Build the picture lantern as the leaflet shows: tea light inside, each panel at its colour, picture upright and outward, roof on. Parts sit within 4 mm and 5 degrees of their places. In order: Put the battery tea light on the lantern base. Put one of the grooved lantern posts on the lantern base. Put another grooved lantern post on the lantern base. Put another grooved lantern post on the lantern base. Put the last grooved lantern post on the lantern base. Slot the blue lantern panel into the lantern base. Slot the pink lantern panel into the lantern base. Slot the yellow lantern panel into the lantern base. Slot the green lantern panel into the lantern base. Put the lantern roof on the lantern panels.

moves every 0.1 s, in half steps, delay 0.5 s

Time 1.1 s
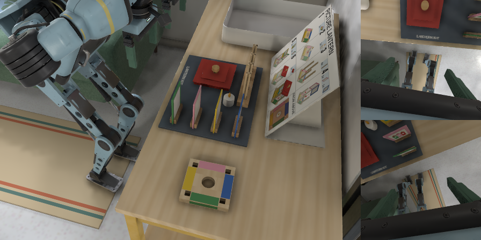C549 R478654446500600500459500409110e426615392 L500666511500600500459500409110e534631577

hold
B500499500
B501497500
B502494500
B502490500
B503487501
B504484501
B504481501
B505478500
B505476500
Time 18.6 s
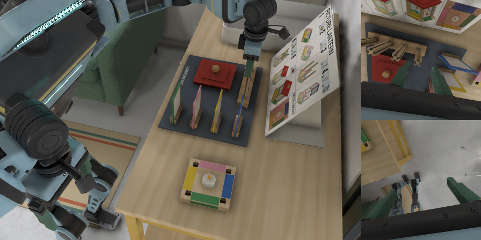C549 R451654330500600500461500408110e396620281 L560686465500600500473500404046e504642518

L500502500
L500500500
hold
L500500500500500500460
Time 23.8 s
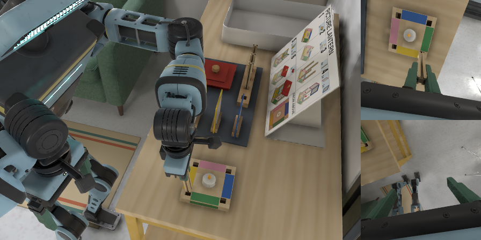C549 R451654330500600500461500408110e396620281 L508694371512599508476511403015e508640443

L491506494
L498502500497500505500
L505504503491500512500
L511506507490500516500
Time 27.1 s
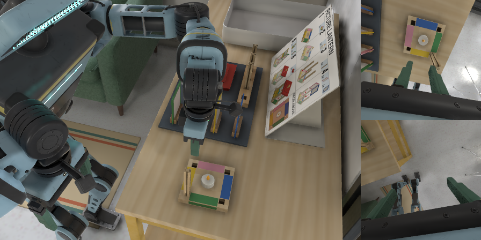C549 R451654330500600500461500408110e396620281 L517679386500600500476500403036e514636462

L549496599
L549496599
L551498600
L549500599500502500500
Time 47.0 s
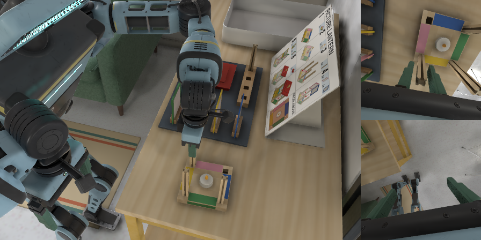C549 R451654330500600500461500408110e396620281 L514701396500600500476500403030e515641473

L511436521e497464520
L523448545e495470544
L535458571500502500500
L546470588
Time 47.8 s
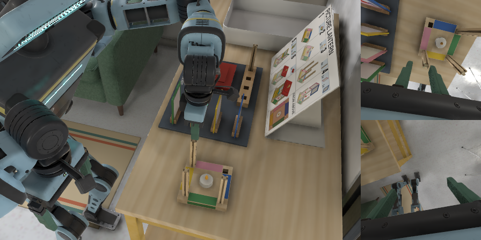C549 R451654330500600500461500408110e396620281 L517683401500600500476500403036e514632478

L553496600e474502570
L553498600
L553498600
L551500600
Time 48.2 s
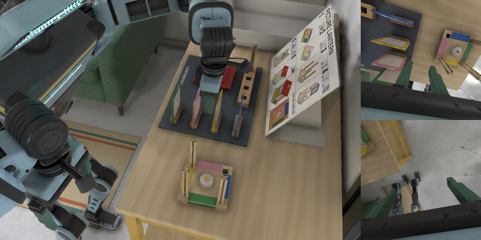C549 R451654330500600500461500408110e396620281 L527678421500600500475500403036e512632496

L551500600502502500500
L551500598
L551502598e477504533
L553504600e478500529
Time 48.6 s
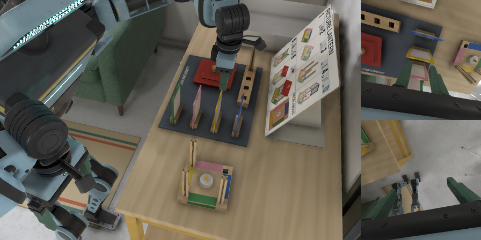C549 R451654330500600500461500408110e396620281 L539677442500600499474499403036e506633512

L553506600500502498500
L551510600
L549516597
L547524591
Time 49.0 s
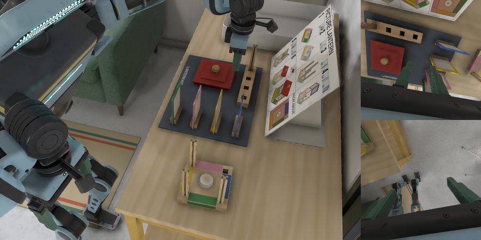C549 R451654330500600500461500408110e396620281 L550677464500600500473500404036e501636522

L544534579
L531548556
L517560529e497512503
L508566510
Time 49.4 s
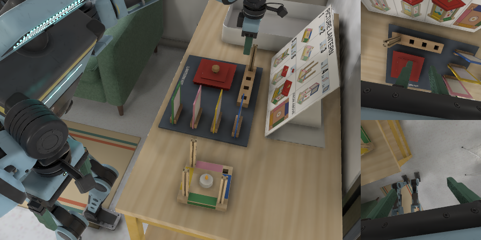C549 R451654330500600500461500408110e396620281 L561678485500600500473500404036e498637527

L503562503
L500550500
L500530500
L500514500
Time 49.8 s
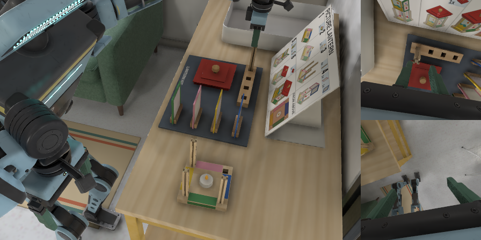C549 R451654330500600500461500408110e396620281 L570685502500600500473500404036e498640527

hold
hold
hold
L500498500500500500464
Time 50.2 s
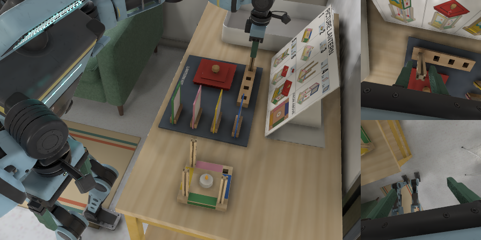C549 R451654330500600500461500408110e396620281 L571698503500600500472500404036e498644528

hold
hold
hold
hold
hold
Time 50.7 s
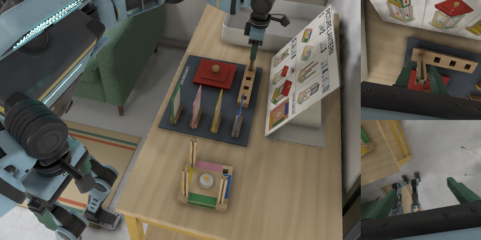C549 R451654330500600500461500408110e396620281 L571700503500600500473500404036e498644528

hold
hold
L500492498
L500480498
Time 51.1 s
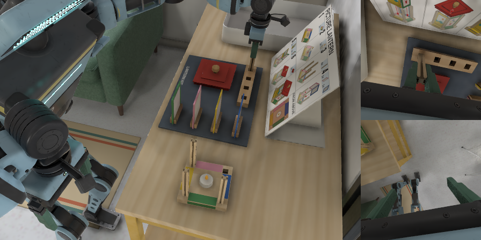C549 R451654330500600500461500408110e396620281 L571700503500600500473500404015e498644528

L499458498
L497440495
L493422480
L490414460498500501500
Re500500500 L485418438497500503500e512466478
L479432420e515468475
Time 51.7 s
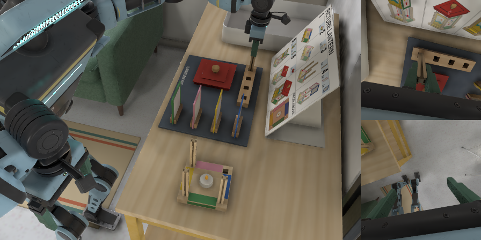C549 R451654330500600500461500408110e396620281 L571697503500600500473500404015e498644528

L474446407499500504500e518476470
L472460400499500506500e520478464
L473470396
L472476394497498503500
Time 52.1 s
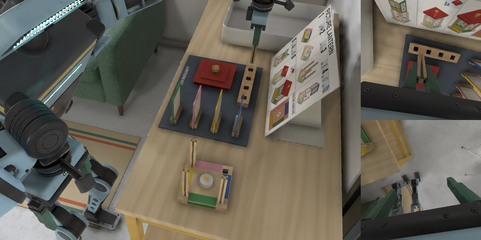C549 R451654330500600500461500408110e396620281 L569680497500600499473499404015e498639526

L472482394497498503500
L472488394497500505500
L472490392497500503500
L472492392497498503500e521486441
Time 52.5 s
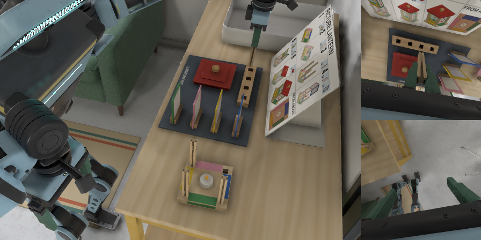C549 R451654330500600500461500408110e396620281 L564669477497600499473498404015e502633520

L472494392497498503500e521484435
L472494392497500503500e517486432
L470502391499500504500
L472504392497498503500
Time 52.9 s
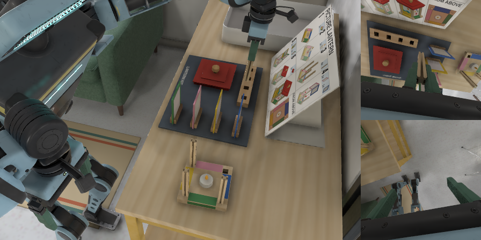C549 R451654330500600500461500408110e396620281 L557666454494600497474495404015e507631510

L474512394497498503500
L473520396497500503500
L474534398497500503500e505510425
L477550405e504518429
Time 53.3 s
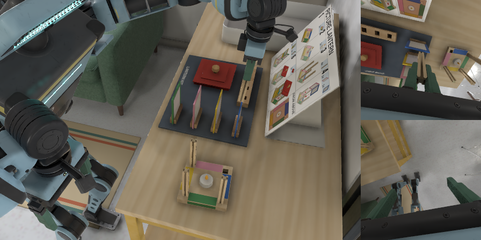C549 R451654330499600500461500408110e396620281 L551665431492600496475494403015e511628496

L481566423498498501500e504526445
L484578442
L491576465
L497564481
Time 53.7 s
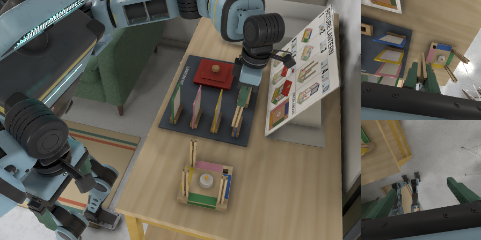C549 R451654330500600500461500408110e396620281 L545668408489599494476491403015e514629479

L500548494
L500530498
L500516500
hold
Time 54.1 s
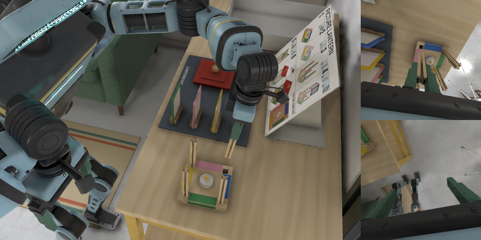C549 R451654330500600500461500408110e397621281 L540683393488599493477490403015e514635467

hold
hold
L499506504500498500500
L499514506500496500500
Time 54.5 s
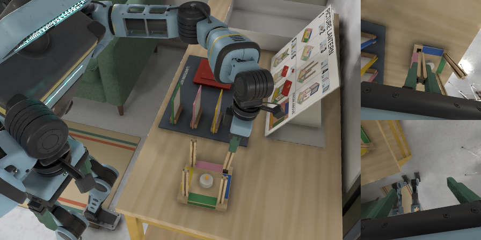C549 R451654330500600500461500408110e397621281 L540692391488599493477490403015e515640465

L499522506
L500522502
L500518500
L500512500
L503506503
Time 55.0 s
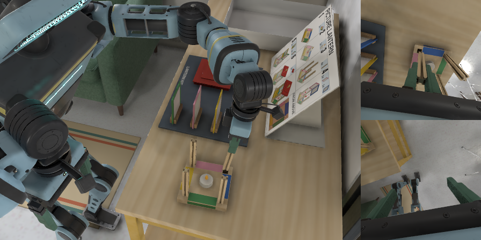C549 R451654330500600500461500408110e397621281 L540693391488599493478490403015e515641466

L507502504
L509502504
L505502503500500498500
L500504502504500493500
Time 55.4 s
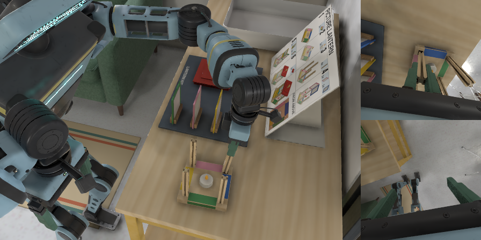C549 R451654330500600500461500408110e397621281 L540697392488599492478490403015e515643467

L494506499507500487500e499488496
L493510496510500486500
L491514494510500486500
L493520496509500490500
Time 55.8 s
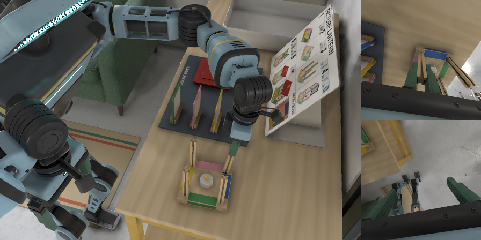C549 R451654330500600500461500408110e397621281 L541698392488599492478489403015e515644467

L495518497506500491500
L497508497
hold
hold
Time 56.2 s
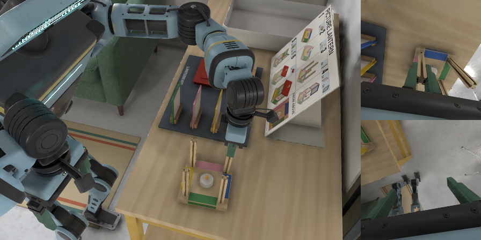C549 R451654330500600500461500408110e396620281 L539698392496600496478495403015e515642467

hold
L498500500500500500515
hold
hold
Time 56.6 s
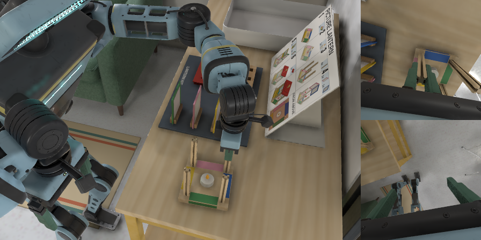C549 R451654330500600500461500408110e396620281 L538701391501600500478500403015e515642465

hold
hold
hold
hold
hold
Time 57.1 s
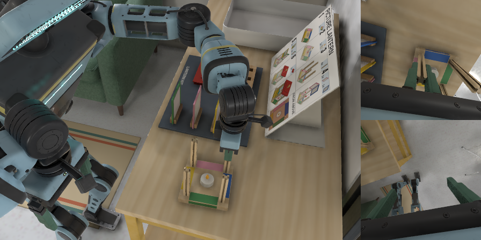C549 R451654330500600500461500408110e396620281 L538701391501600500478500403015e515642465

hold
hold
hold
hold
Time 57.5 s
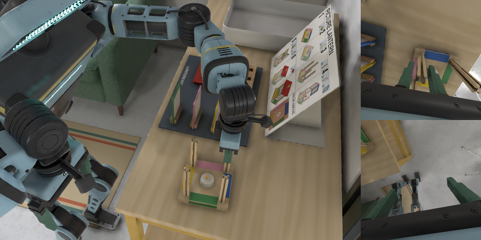C549 R451654330500600500461500408110e396620281 L538701391501600500478500403030e515642465

L500492500
L500480500
L500460500
L500446500
L501440504500496500500e498466501
Re500498500 L501446511500490500500e497466505
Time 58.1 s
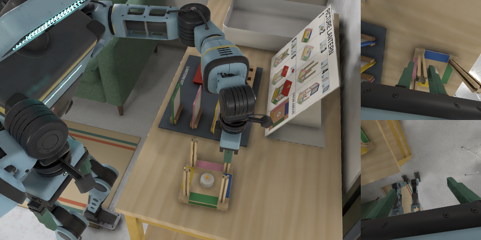C549 R451654330500600500461500408110e396620281 L538701391501600500478500403030e515642465

L507466522500478500500
L510486532500468502500
L510504540501464502500
L511498538500462500500
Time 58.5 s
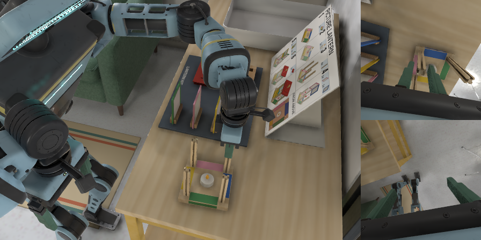C549 R451654330500600500461500408110e396620281 L538693391501600500478500403030e514638465

L509498537500462500500
L509500537500462500500
L511500536500464500500
L513500538500464500500e497492534
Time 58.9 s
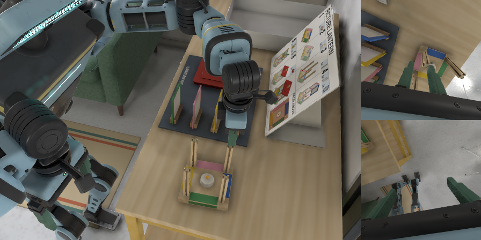C549 R451654330500600500461500408110e396620281 L539686395501600500492500400030e514634469

L511500538500464502500
L509500537500462502500
L509502537500462500500
L511500538500464500500
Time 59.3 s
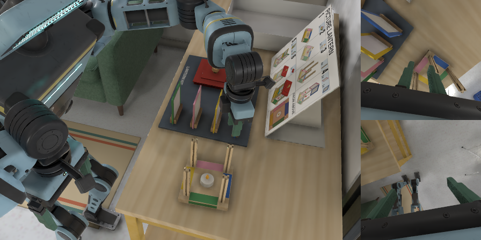C549 R451654330500600500461500408110e396620281 L542685403501600500521500402030e515634476

L511500536500464500500
L511500536500464500500
L509500537500464500500
L511500538500464502500
